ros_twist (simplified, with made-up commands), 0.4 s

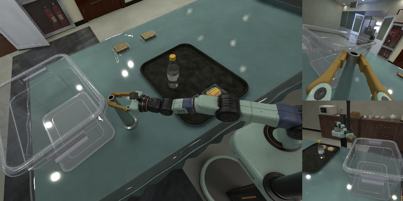R 439 519 282, 59 81 3, 81 -59 1, 27. Camera 21 449 756, 58 -11 -81, -38 -91 -14

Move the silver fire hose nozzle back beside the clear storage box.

twist: {linear: {x: -0.060, y: 0.056, z: -0.003}, angular: {x: 0.01, y: 0.01, z: 0.12}}
gripper: {position: 0.017}
